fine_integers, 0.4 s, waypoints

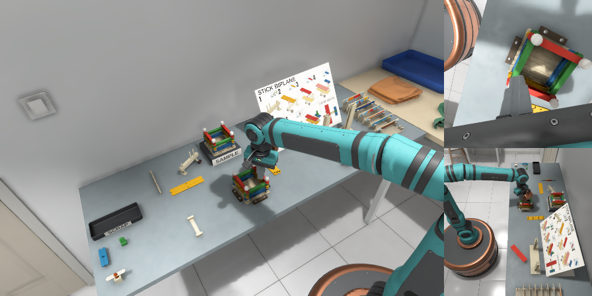R 592 -66 118, 0 -1 -100, 97 26 0, 0. Base. Camera 214 519 902, 51 -53 -67, -77 -63 -9
59243,-6603,11837,19148,24861,-69,0,0,0,0

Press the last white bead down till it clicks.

61565,-875,10667,19135,24845,-11,0,17,4,-2
